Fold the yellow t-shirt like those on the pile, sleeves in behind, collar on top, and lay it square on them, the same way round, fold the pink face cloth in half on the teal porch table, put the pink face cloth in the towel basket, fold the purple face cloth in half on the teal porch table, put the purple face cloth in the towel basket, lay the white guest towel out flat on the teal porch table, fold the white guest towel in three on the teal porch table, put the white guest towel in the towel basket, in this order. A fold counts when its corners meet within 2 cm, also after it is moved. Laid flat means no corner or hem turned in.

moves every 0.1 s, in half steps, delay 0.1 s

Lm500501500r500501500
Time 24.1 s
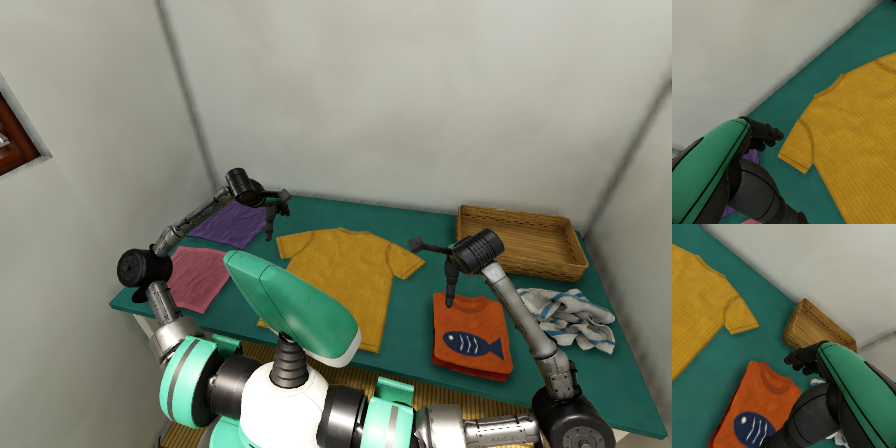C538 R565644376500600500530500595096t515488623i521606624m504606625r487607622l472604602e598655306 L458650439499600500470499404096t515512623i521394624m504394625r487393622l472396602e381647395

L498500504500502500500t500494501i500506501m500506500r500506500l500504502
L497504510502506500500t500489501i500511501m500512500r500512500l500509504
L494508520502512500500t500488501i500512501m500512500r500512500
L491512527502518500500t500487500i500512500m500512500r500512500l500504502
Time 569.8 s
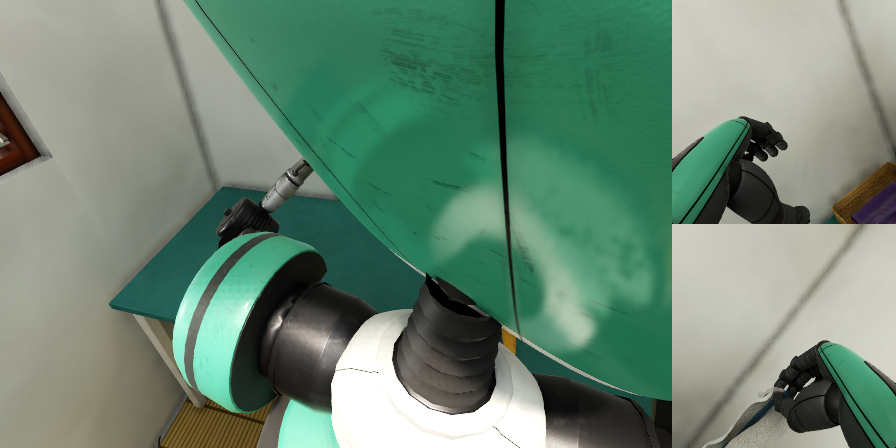C538 R657538410542576549549436559000t517546621i521562626m504558625r488553622l473556609e619582317 L559574433557577529460557428069t515496624i521411625m504411625r487411622l472408608e458603377

R479496506e504490498 L508504501480496474500
R481496506e502492498 L508504501480496474500
R479498508 L508504501482496476500
R475498508 L510504501482496476500
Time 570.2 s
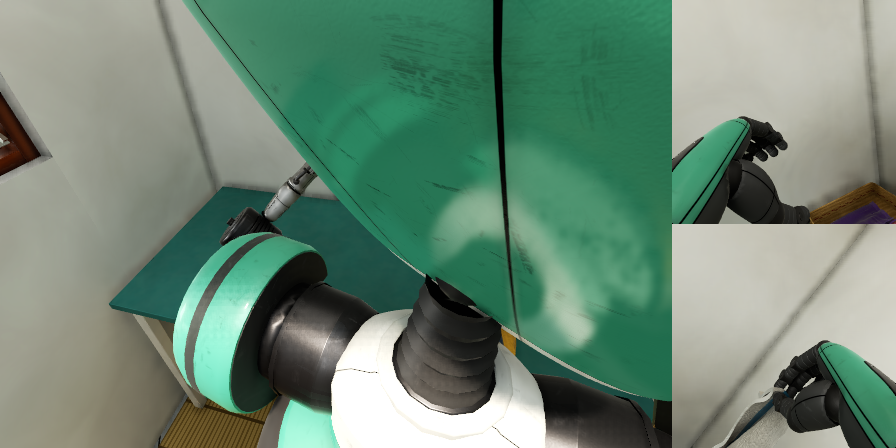C538 R652537411542576549549435558000t517546621i521562626m504558625r488553622l473556609e620580317 L561575433570568521472553420069t515496624i521411625m504411625r487411622l472408608e459608375

R471498509e498490504 L512506501480498474500
R471498509e502486498 L514506501480498474500e509522493
R471498509e498490502 L516506501480496474500
R469496511e498486502 L516506501482496476500
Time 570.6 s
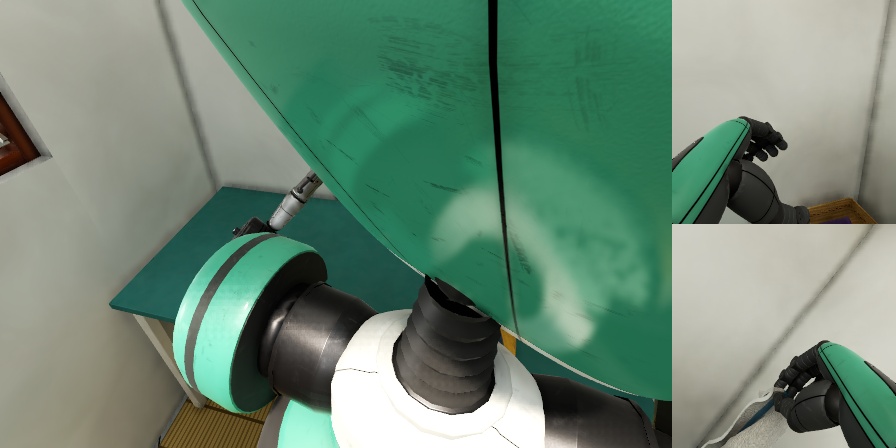C538 R646537413542576549549435558000t517546621i521562626m504558625r488553622l473556609e619579317 L565576433582556513484545412069t515496624i521411625m504411625r487411622l472408608e462613374

R467498511e500486500 L516506499482496476500
R467500511500500502500e496486504 L516508499480496474500
R465496513e487490509 L518506500480496474500
R463498513 L520508500482496476500
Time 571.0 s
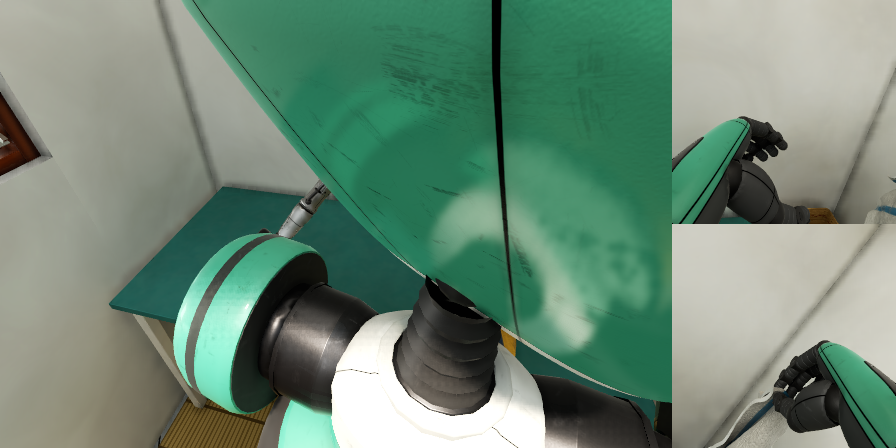C538 R639537416541577550549436558000t517546621i521562626m504558625r488553622l473556609e618576318 L569576433591541509494534406069t515496624i521411625m504411625r487411622l472408608e467619371

R463500513 L522508500482496474500
R463496515 L522506500480498474500
R461498514 L524508498480498474500
R459498514 L524508498482496476500
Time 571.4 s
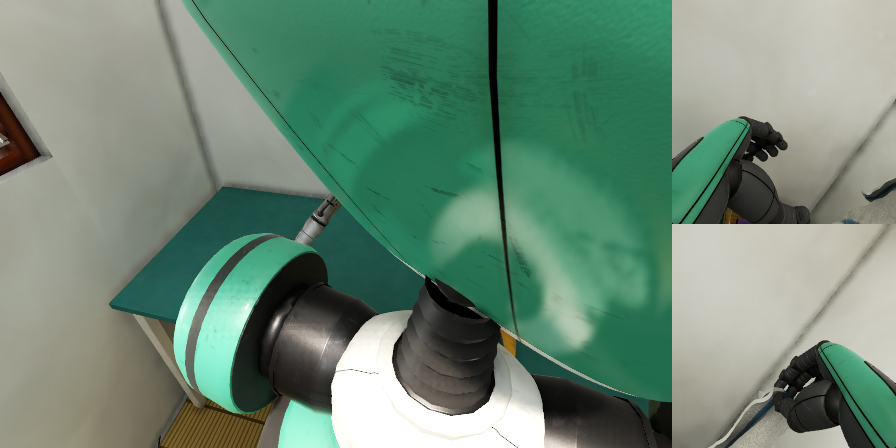C538 R630537419541577550550436558000t517546621i521562626m504558625r488553622l473556609e614575321 L574577433597524506501521402069t515496624i521411625m504411625r487411622l472408608e474626368

R461498514 L524508498482496476500
R461498514 L524508498482496476500
R465498513 L522506498484496476500
R469498511 L520506498486498481500
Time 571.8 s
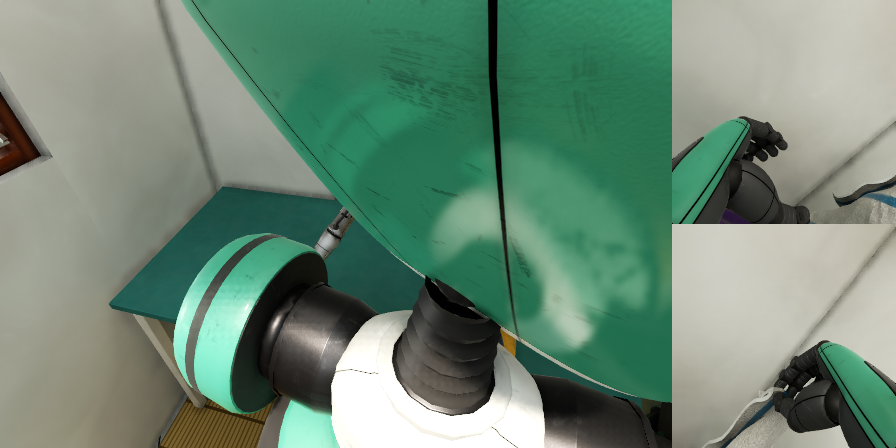C538 R622537422541577549550436558000t517546621i521562626m504558625r488553622l473556609e609573323 L579579433599508507506507400069t515496624i521411625m504411625r487411622l472408608e482631362

R475500508 L514504497489498487500
R482500504 L510504499493498491500
L506500499497500494500
R498498500 L502500500498500498500
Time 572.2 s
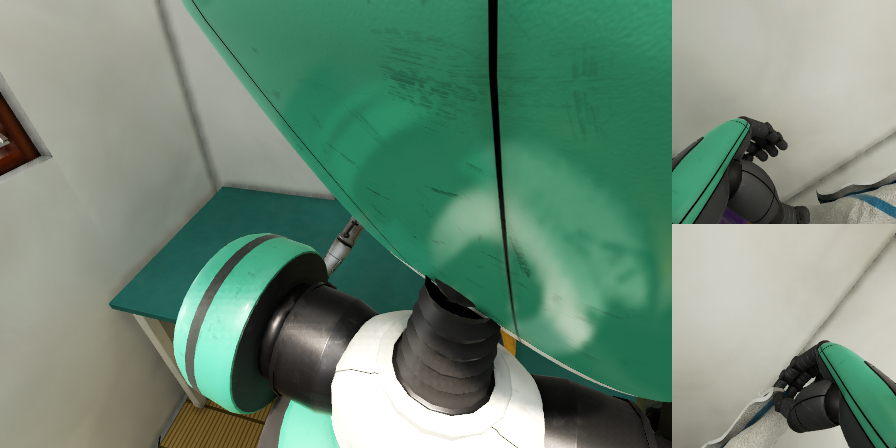C538 R618537424541577549549436559000t517546621i521562626m504558625r488553622l473556609e607573324 L582579433600500507507501400069t515496624i521411625m504411625r487411622l472408608e486633360

hold
hold
hold
B499502501
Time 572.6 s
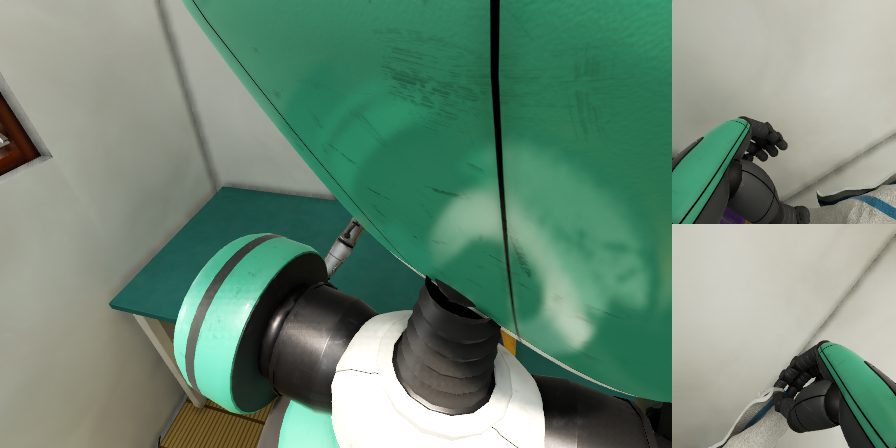C538 R618537424541577549549436559000t517546621i521562626m504558625r488553622l473556609e606572324 L582579433600500507507500400069t515496624i521411625m504411625r487411622l472408608e487633360

B498507502
B496513503
B493519504
L490498501 B491524506
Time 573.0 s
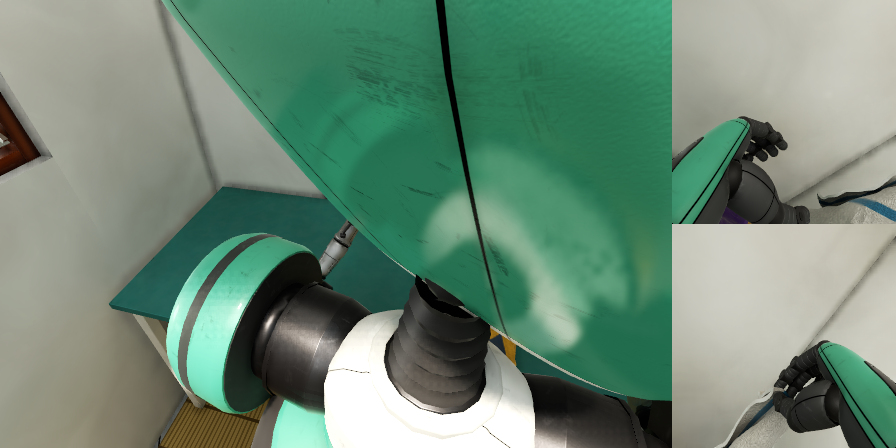C538 R613537425540577550549436559000t517546621i521562626m504558625r488553622l473556609e601573326 L577579434600501508508500400069t515496624i521411625m504411625r487411622l472408608e481633360

B490528508
B489532509
B487536509
B486540510
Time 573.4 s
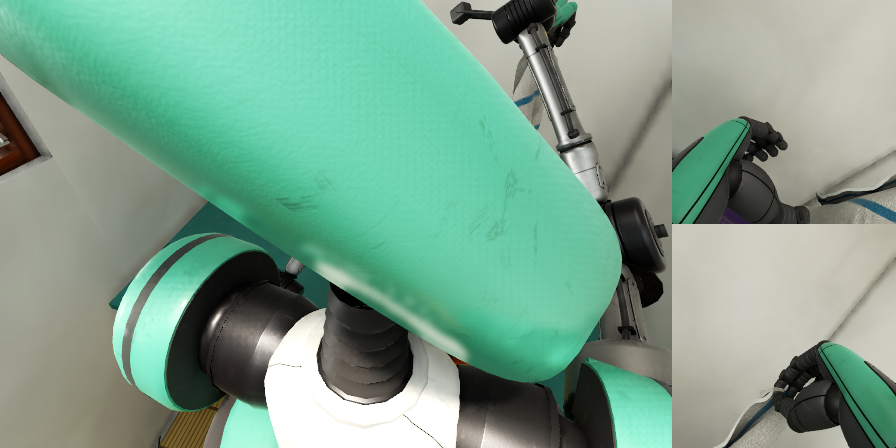C538 R592537430539577551547436560000t517546621i521562626m504558625r488553622l473556609e585573330 L555579438599500511511500401069t515496624i521411625m504411625r487411622l472408608e464633361

B484543511
B483546512
B483548513
B483549513
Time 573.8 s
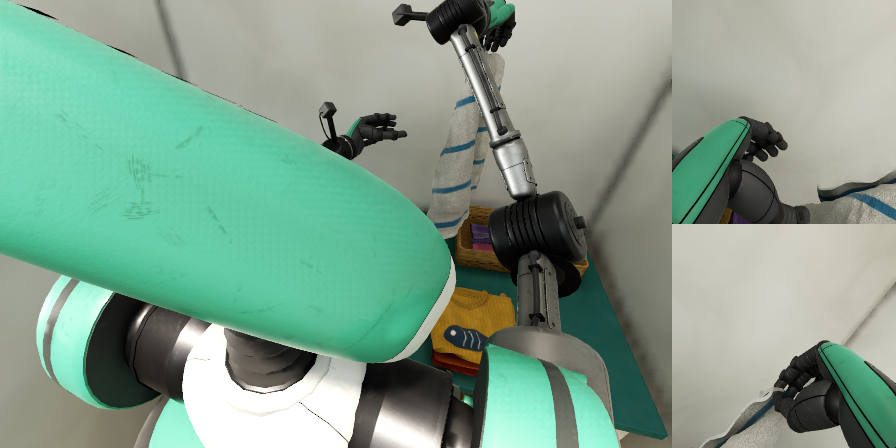C538 R568537434537577552545436562000t517546621i521562626m504557625r488553622l473556609e563573335 L531579441599500514514500401069t515496624i521411625m504411625r487411622l472408608e441633362

B482549513
B482549513
B483549513
B483547512
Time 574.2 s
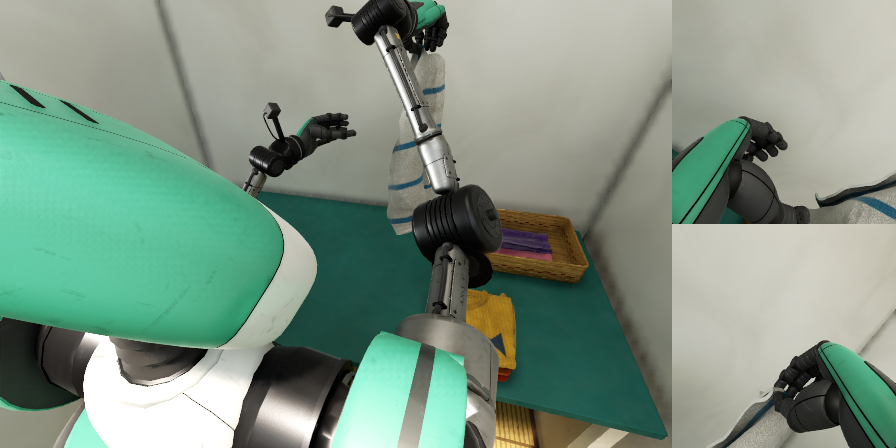C538 R536537440535577554543436564000t517546621i521562626m504557625r488553622l473556609e539573339 L499579444598500519519500402069t515496624i521411625m504411625r487411622l472408608e415633361

B483545512
B484543512
Ri500482494 B486541511
B487537509
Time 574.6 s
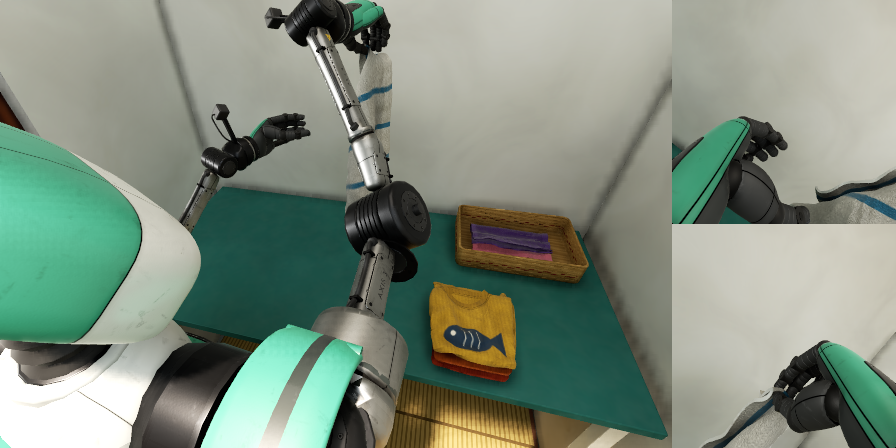C538 R514537442534577555541436565000t517546621i521562626m504557625r488553622l473556609e517573342 L476579446598500522522500402069t515496624i521411625m504411625r487411622l472408608e393633360

B489532508
Rt501519491 B490528508
B492523507
B493518505
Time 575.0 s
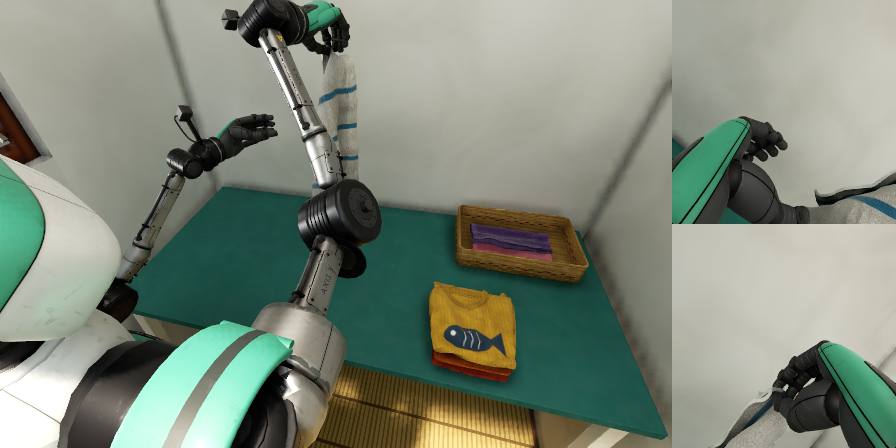C538 R497537444532577556539436566000t518545622i522561626m504557624r488553622l473556609e502573344 L459579447597500524524500403069t515496624i521411625m504411625r487411622l472408608e378633359

R504500498m501494497 B495513503
Rl500499500 B497508502
hold
hold
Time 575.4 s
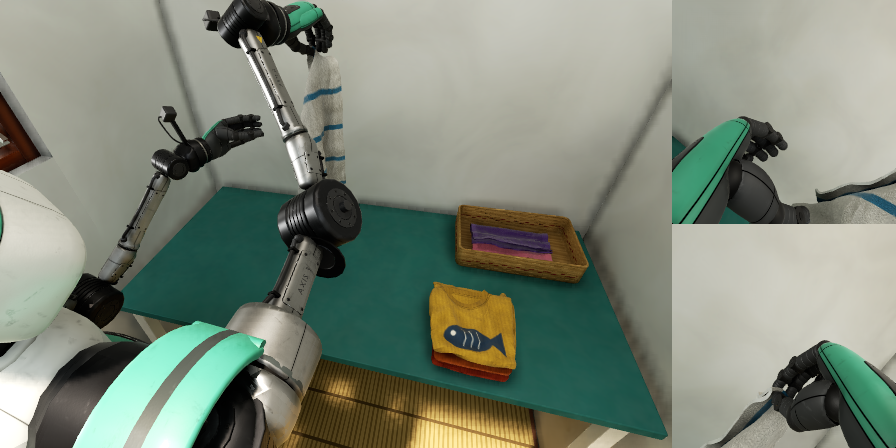C538 R491537444532577556538436566000t518546622i522561626m504557624r488553622l473555609e498573344 L454579447597500525525500403069t515496624i521411625m504411625r487411622l472408608e373633358

hold
hold
hold
hold
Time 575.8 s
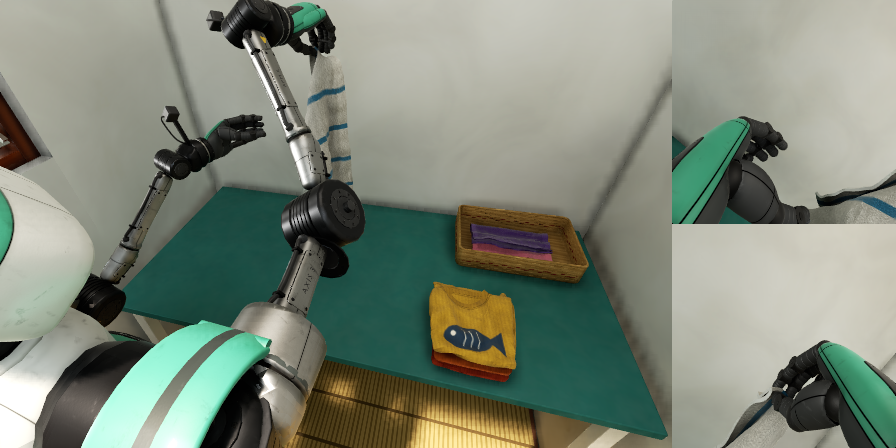C538 R493537444532577556539436566000t518546622i522561626m504557624r488553622l473555609e498573344 L455579447597500525525500403069t515496624i521411625m504411625r487411622l472408608e374633359

hold
hold
hold
hold
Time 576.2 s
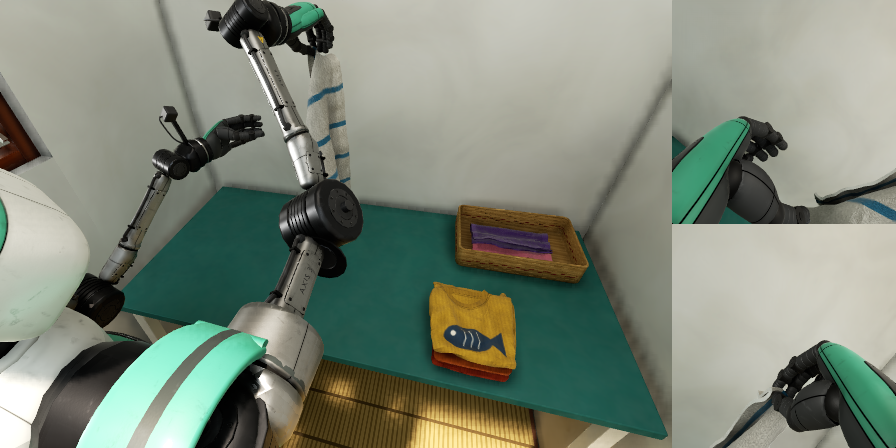C538 R492537444532577556539436566000t518546622i522561626m504557624r488553622l473555609e498573344 L455579447597500525525500403069t515496624i521411625m504411625r487411622l472408608e374633358

hold
hold
hold
hold
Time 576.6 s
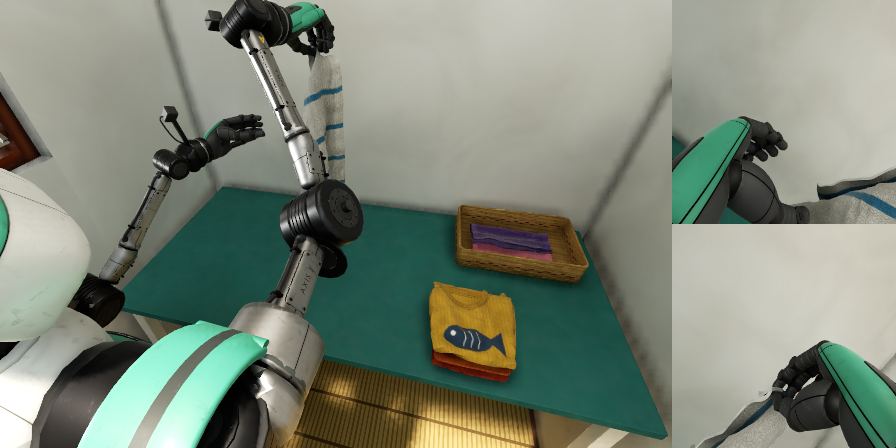C538 R492537444532577556539436566000t518546622i522561626m504557624r488553622l473555609e498573344 L455579447597500525525500403069t515496624i521411625m504411625r487411622l472408608e374633358

hold
hold
hold
hold
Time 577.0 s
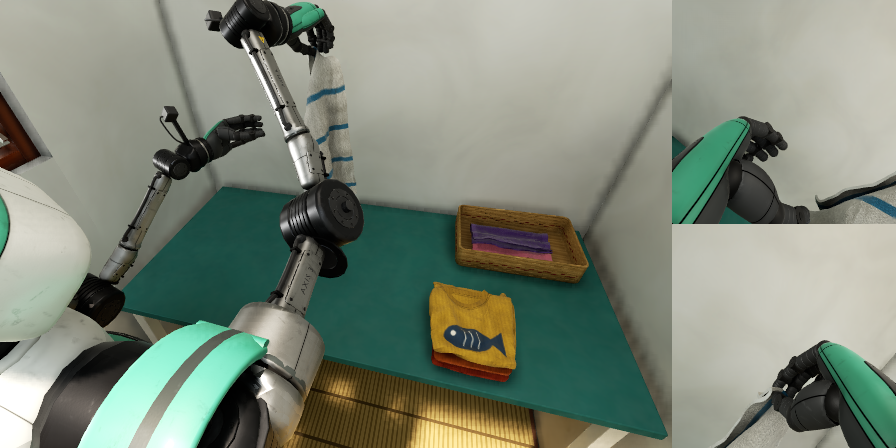C538 R492537444532577556539436566000t518546622i522561626m504557624r488553622l473555609e498573344 L455579447597500525525500403069t515496624i521411625m504411625r487411622l472408608e374633358

hold
hold
hold
hold
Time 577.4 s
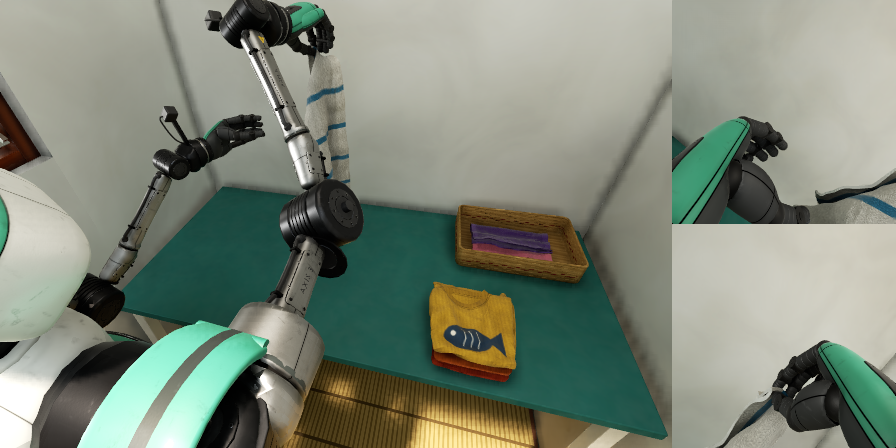C538 R492537444532577556539436566000t518546622i522561626m504557624r488553622l473555609e498573344 L455579447597500525525500403069t515496624i521411625m504411625r487411622l472408608e374633358

hold
hold
hold
hold
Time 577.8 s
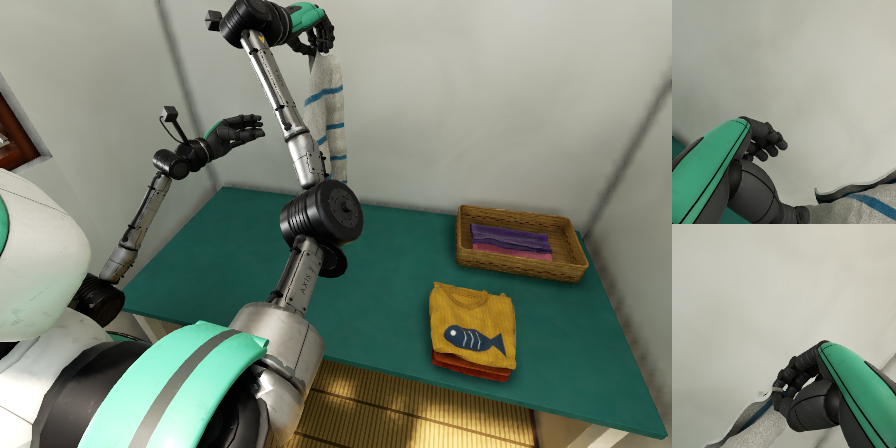C538 R492537444532577556539436566000t518546622i522561626m504557624r488553622l473555609e498573344 L455579447597500525525500403069t515496624i521411625m504411625r487411622l472408608e374633358

hold
hold
hold
hold
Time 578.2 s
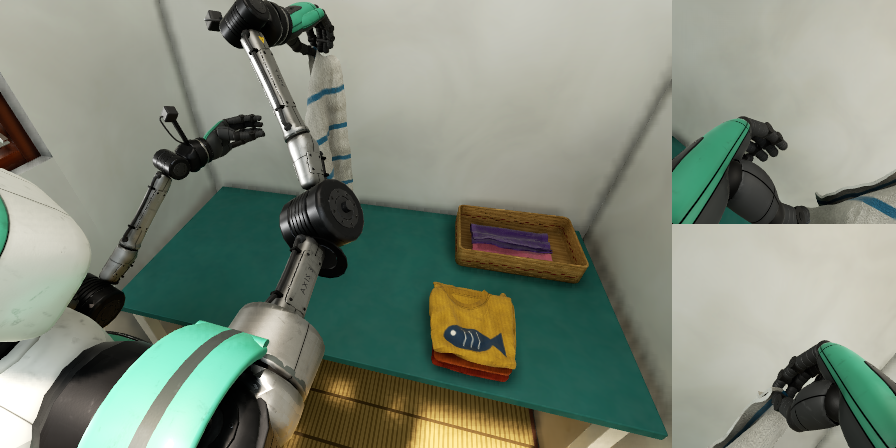C538 R492537444532577556539436566000t518546622i522561626m504557624r488553622l473555609e498573344 L455579447597500525525500403069t515496624i521411625m504411625r487411622l472408608e374633358

hold
hold
hold
hold
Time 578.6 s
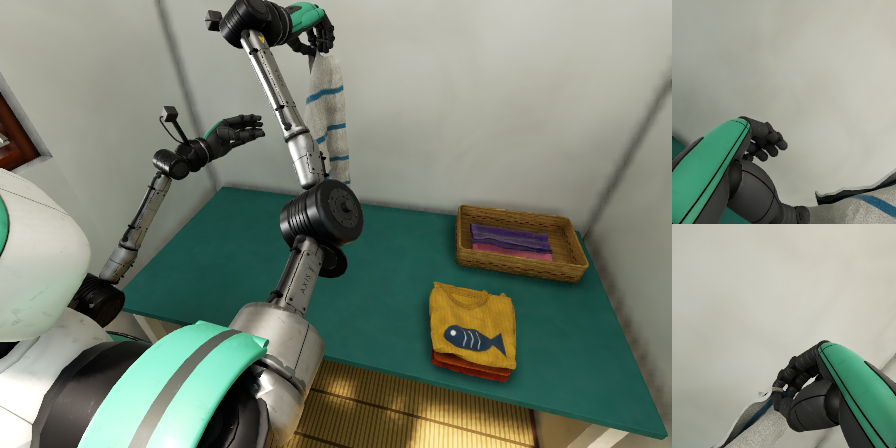C538 R492537444532577556539436566000t518546622i522561626m504557624r488553622l473555609e498573344 L455579447597500525525500403069t515496624i521411625m504411625r487411622l472408608e374633358

hold
hold
L504500502500502500500t500496500i500503500m500503500r500503500l500503501
L508500505t500491500i500509500m500509500r500509500l500509501
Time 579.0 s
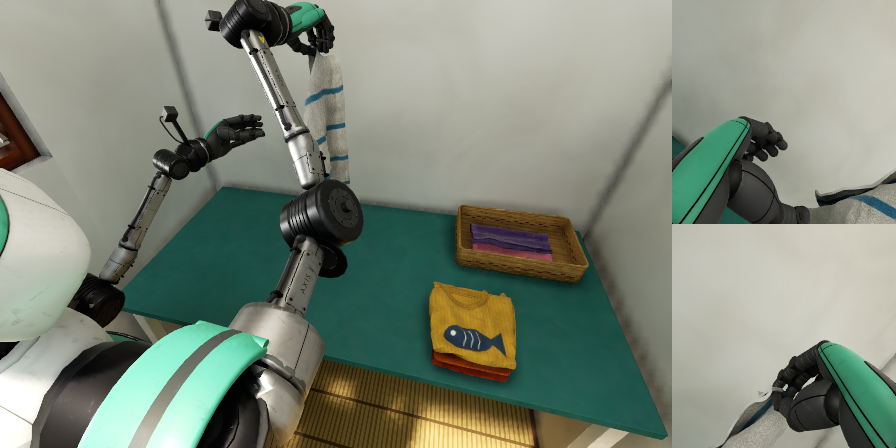C538 R492537444532577556539436566000t518546622i522561626m504557624r488553622l473555609e498573344 L455579447597500524524500403068t515495624i521412625m504412625r487411622l472409609e374633359

L513502507500504500500t500488500i500512500m500512500r500512500l500512501
L519504510500508500500t500497500i500502500m500501500r500506500l500505500
L521502514500510500500t500489499i500505500m500502500r500504500l500504499
L525502516500510500500t500498500i500503500m500503500r500502500
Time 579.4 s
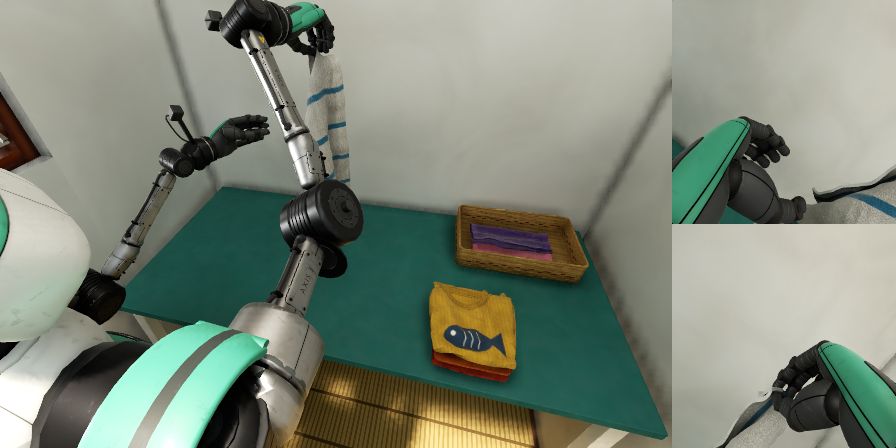C538 R492537444532577556539436566000t518546622i522561626m504557624r488553622l473555609e498573344 L460580449598500518518500402047t515483624i521421625m504419625r488422622l473420609e374630361

L525504516500510500500t500501500i500501500m500502500l500502500
L527504516500512500500t500492499i500506499m500504499
L529504515500512500500t500499500i500501500m500502500
L529504515500512500500t500493500i500504500
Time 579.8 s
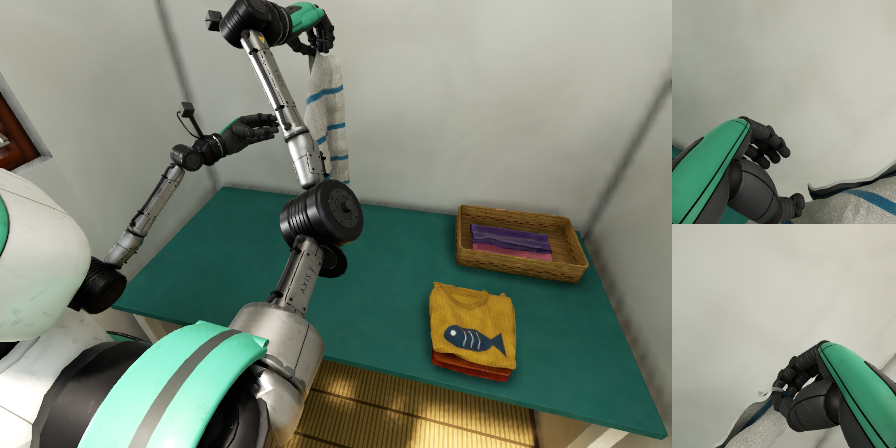C538 R492537444532577556539436566000t518546622i522561626m504557624r488553622l473555609e498573344 L465581452599500510510500401039t515479624i521426625m504424625r488423622l473421609e375625366

L529502515500514500500t500504500i500498500
L527500512500516500500t500501500i500501500m500502500r500503500l500502500
L527500511500512500500t500498500i500502500m500501500l500503500
L529500509500510500500t500491499i500505500m500502500
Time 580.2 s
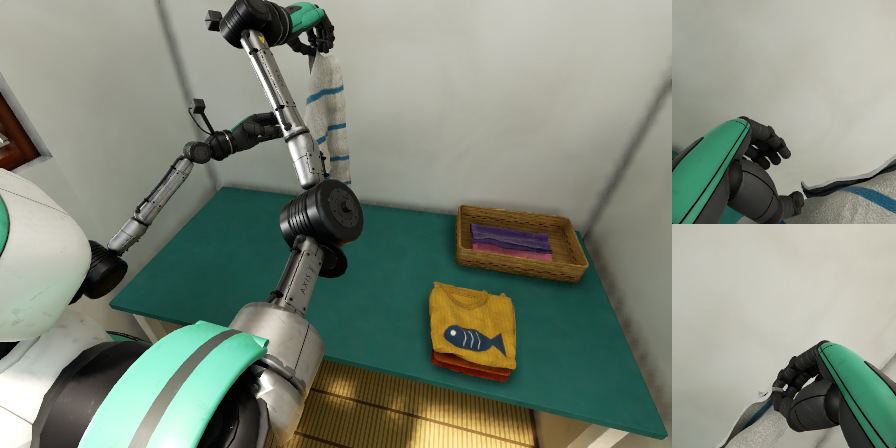C538 R492537444532577556539436566000t518546622i522561626m504557624r488553622l473555609e498573344 L472581455600500499499500400038t515479624i521427625m504425625r488425622l473423609e376619370

L532498505500510500500t500498500i500501500
L530498505500508500500t500503500
L528500503500508500500
L524498500500508500500i500499500e509478511
